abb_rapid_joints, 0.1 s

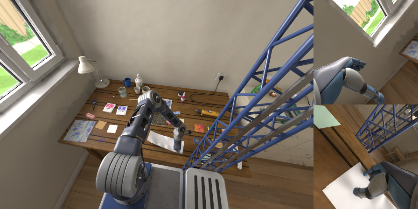R joints 89 92 -38 91 54 43 117, -29 -445 18, 0 -17 -99, -2 99 -17, 25, tips 13 13 105, 13 65 105, 5 37 63, -8 34 55. L joints -7 7 31 106 -38 43 59, 623 -99 596, 0 0 -100, -100 0 0, 81, tips 13 10 103, 18 -89 104, 3 -89 105, -11 -90 102. Torso joints 728. Camera 75 -77 964, 11 -63 -77, -99 -17 0
T_ROB_R: MoveAbsJ [89.1,92.3,-38.1,91.5,54.0,43.2,116.8], vmax, fine, tool0;
T_ROB_R: g_MoveTo 25.5;
T_ROB_R: Set_thumb [13.1,12.8,104.6];
T_ROB_R: Set_index [12.9,65.2,105.4];
T_ROB_R: Set_middle [5.4,36.5,62.7];
T_ROB_R: Set_ring [-8.4,33.7,55.1];
T_ROB_L: MoveAbsJ [-6.7,7.2,31.0,106.2,-37.9,42.7,59.3], vmax, fine, tool0;
T_ROB_L: g_MoveTo 80.6;
T_ROB_L: Set_thumb [12.6,10.3,103.3];
T_ROB_L: Set_index [17.8,-89.0,104.3];
T_ROB_L: Set_middle [3.4,-89.5,105.3];
T_ROB_L: Set_ring [-10.6,-90.1,102.1];
Set_torso [727.6];

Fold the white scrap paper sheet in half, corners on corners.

T_ROB_R: MoveAbsJ [87.9,89.5,-38.3,94.9,54.0,43.0,115.9], vmax, fine, tool0;
T_ROB_R: g_MoveTo 25.9;
T_ROB_R: Set_thumb [12.4,12.1,105.1];
T_ROB_R: Set_index [12.8,65.7,105.6];
T_ROB_R: Set_middle [5.3,37.2,62.3];
T_ROB_R: Set_ring [-8.4,33.7,55.0];
